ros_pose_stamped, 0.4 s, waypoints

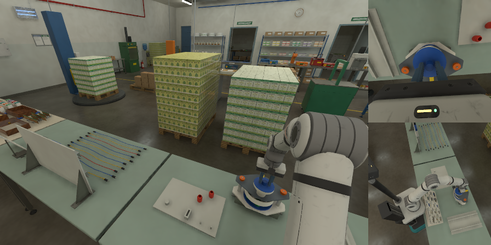R 592 -140 228, 0 0 -100, 29 96 0, 29. Base. Camera 14 164 838, 87 14 -48, 15 -99 0
pose: {position: {x: 0.5916, y: -0.1401, z: 0.2278}, orientation: {x: 0.148, y: 0.989, z: -0.001, w: 0.000}}
gripper: {position: 0.0291}
base: {forward: 0.0000, left: 0.0000, turn_left: 0.000}

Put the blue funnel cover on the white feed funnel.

pose: {position: {x: 0.5910, y: -0.1403, z: 0.2345}, orientation: {x: 0.148, y: 0.989, z: -0.001, w: -0.001}}
gripper: {position: 0.0323}
base: {forward: -0.0001, left: 0.0000, turn_left: -0.001}
